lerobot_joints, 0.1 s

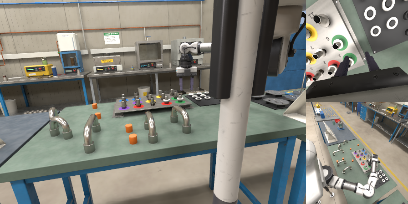R joints 50 93 -88 99 -87 91 -118, 762 1 101, 1 1 -100, -21 -98 -1, 47. Torso joints 671. Base. Camera -144 342 313, 95 -15 -29, -17 -98 -6
{"j1.pos": 49.5, "j2.pos": 93.2, "j3.pos": -88.0, "j4.pos": 98.8, "j5.pos": -86.5, "j6.pos": 91.0, "j7.pos": -118.2, "grip.pos": 43, "t1.pos": 670.8, "forward.pos": 0.0, "left.pos": 0.0, "turn_left.pos": 0.0}

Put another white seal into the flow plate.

{"j1.pos": 53.8, "j2.pos": 93.2, "j3.pos": -88.3, "j4.pos": 95.3, "j5.pos": -86.8, "j6.pos": 91.1, "j7.pos": -126.0, "grip.pos": 43, "t1.pos": 670.8, "forward.pos": 0.1, "left.pos": 0.0, "turn_left.pos": 0.0}
